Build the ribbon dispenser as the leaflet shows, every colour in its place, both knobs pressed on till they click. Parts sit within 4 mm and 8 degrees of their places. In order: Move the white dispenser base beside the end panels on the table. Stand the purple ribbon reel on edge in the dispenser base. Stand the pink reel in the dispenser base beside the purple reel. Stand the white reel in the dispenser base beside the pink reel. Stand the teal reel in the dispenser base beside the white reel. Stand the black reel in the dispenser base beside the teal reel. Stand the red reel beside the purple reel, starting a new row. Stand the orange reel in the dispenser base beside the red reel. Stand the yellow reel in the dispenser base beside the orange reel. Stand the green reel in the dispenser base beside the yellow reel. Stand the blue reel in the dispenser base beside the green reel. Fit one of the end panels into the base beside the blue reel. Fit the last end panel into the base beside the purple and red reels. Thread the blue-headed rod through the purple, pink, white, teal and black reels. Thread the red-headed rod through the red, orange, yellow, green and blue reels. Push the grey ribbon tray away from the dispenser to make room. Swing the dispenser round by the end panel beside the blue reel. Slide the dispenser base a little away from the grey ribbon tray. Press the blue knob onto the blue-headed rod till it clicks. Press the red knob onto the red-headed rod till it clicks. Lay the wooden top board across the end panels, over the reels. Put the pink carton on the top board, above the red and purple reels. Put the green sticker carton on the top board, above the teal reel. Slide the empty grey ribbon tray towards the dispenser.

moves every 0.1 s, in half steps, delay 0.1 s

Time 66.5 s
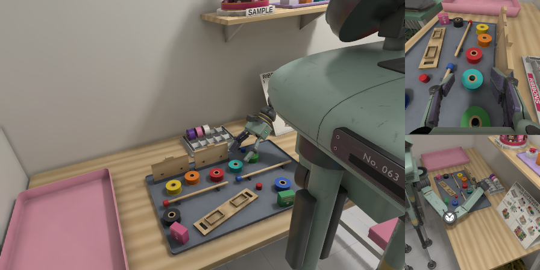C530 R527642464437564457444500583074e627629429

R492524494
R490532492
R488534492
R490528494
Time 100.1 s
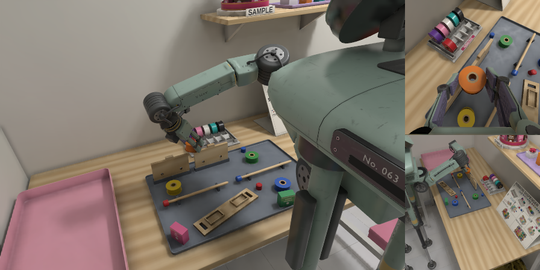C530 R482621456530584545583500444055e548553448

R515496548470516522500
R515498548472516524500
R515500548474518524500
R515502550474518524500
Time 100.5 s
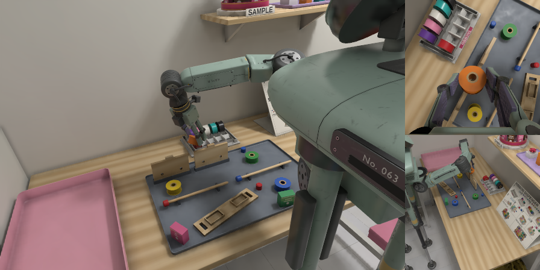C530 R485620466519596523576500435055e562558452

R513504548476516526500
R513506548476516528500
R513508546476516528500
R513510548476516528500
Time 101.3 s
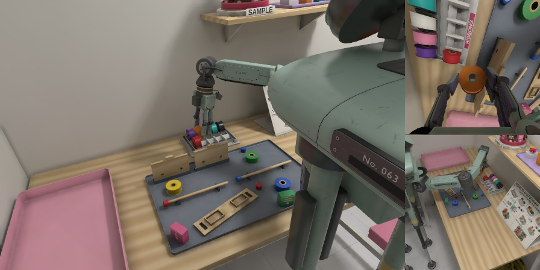C530 R491624487481597487558500419055e582576457

R513510550482518530500
R513510548484518532500
R513510548484516534500
R511510548484516532500
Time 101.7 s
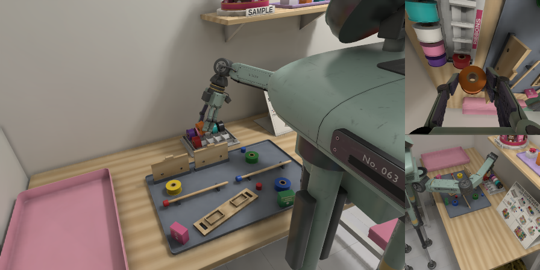C530 R493626497458588477548500412055e589587457

R509516540488514526500
R508524528492510520500
R504524518496506514500
R502520508
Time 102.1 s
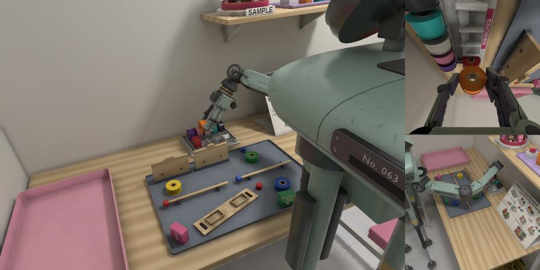C530 R495630505442577474540500408055e593597457

R500512502
hold
hold
R500512500
R502526500498502500500
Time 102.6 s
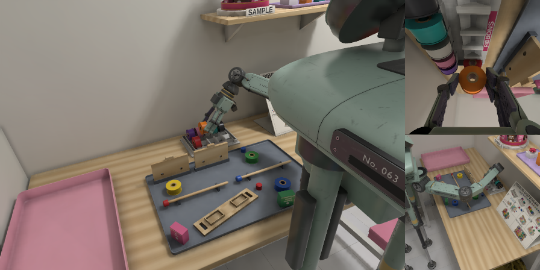C530 R495632505440576475539500408055e594600457

R502544500
R502554500
R500556500
R500546500e498530498
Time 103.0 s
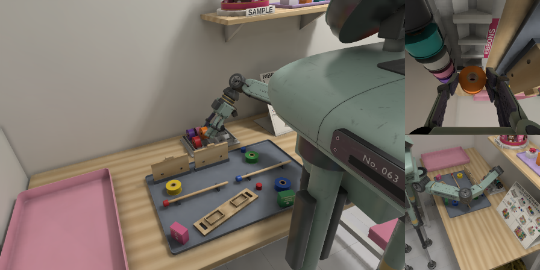C530 R496640505440576474539499408055e594604456

R502532500
R500518500500500500510
R500508500500500498508
R500504500
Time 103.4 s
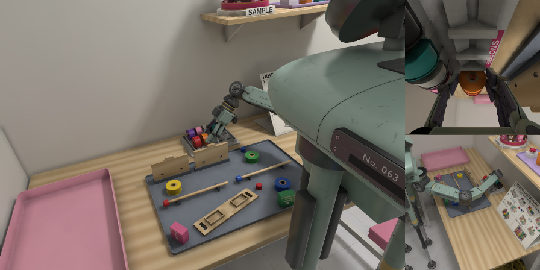C530 R496647505440576474539499408056e594609456

R500500500500500500500
hold
hold
hold
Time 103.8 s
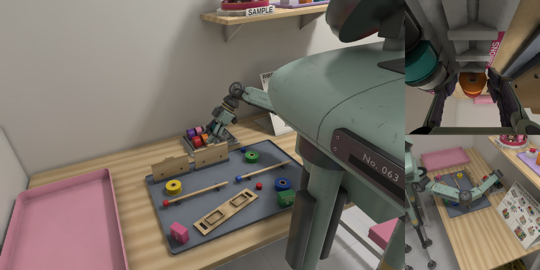C530 R496647505440576474539499408063e594609456

R500488500
R500474500
R498454494
R494442486500500500511
R486438464
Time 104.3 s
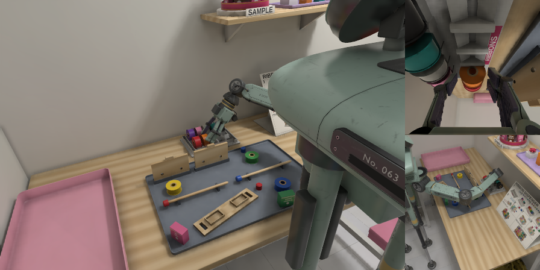C530 R495642505440576474539499408063e594606456

R479446444500502502500
R469454424498502504500
R465462412498502504500
R463468405498502504500
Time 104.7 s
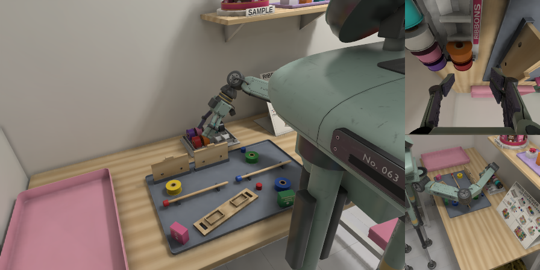C530 R491631494439575475538500407074e599601455

R461474401498502504500
R461482403498502504500e512498494
R459492399498502504500e508500496
R459498399498502504500e504498498
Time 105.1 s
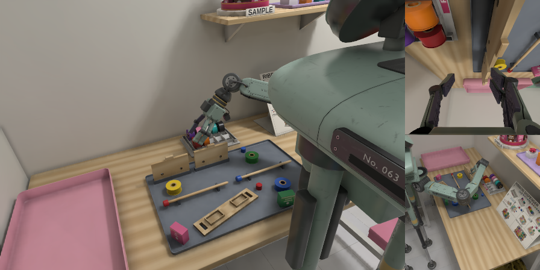C530 R483625473437574476536500407074e603599453

R461502399498502504500e500494500
R461502399498502504500e494492502
R461508403498502504500
R467524418
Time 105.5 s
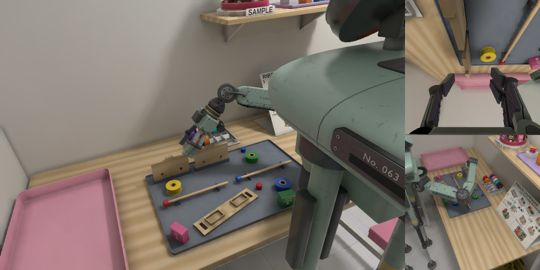C530 R475625452435572477534500406074e603597453

R473544434498502502500
R483564456
R488570476
R492556490
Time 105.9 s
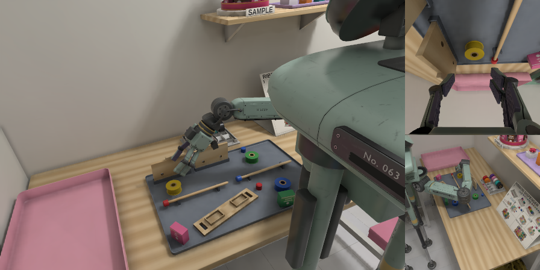C530 R469634438433571477532500405074e600598454

R494538496
R498516498
hold
R500500500
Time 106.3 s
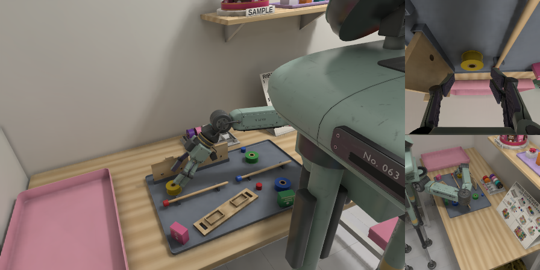C530 R468642436433571477532499405074e599601455

hold
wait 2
R498508500
R496516500
R492526498502500502500
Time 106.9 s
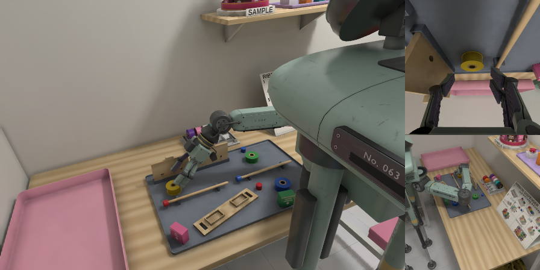C530 R468643436433571477532499405074e599601455

R488530498
R488534498
R490530498
R492522498
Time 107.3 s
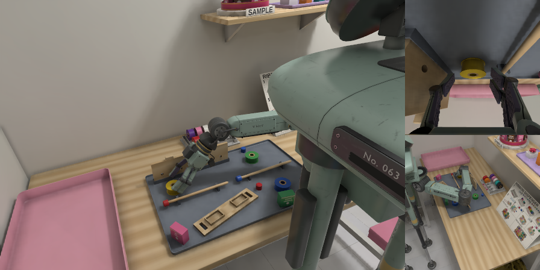C530 R465650436433570477532500405074e597604455

R496514498
hold
R500502500
hold
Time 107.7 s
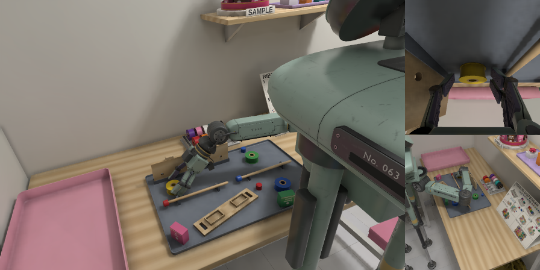C530 R465652436433570477532501405074e596606455

R500500500500500500470
hold
hold
hold
hold
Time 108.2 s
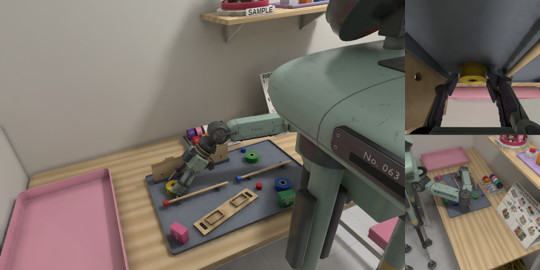C530 R465652436433570477532500405055e596606455

hold
hold
hold
hold
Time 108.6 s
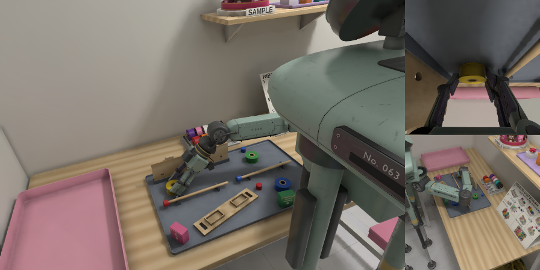C530 R465652436433570477532500405054e596606455

hold
R500488500
R500472500500500498500
R504452502500500496500
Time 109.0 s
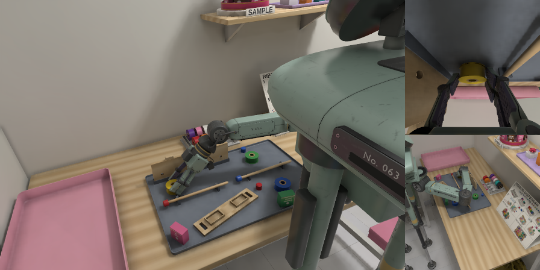C530 R465651436433570477532500405054e596606455

R512440504502500492500
R526442510506500482500
R540448519508498474500
R546456525510498468500e492426498
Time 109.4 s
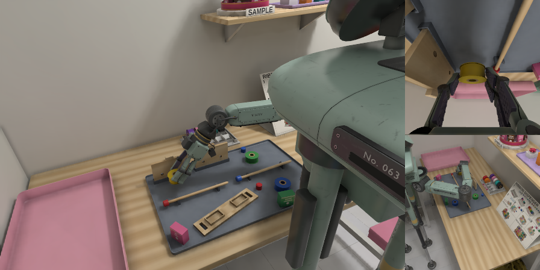C530 R469639437440577480532500405054e596595456

R550460531512498464500e484422496
R550462537513498460500e474420496
R545464541513498460500e472422494
R545466545515498460500e464426492
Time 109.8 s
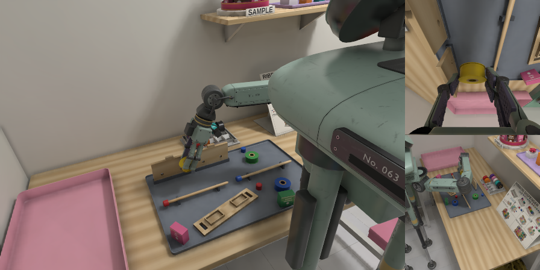C530 R479631444462591486534500406054e594580455

R541466549515498460500e460434491
R537468553515498460500
R535468556515498460500
R533470560515498460500e446456493
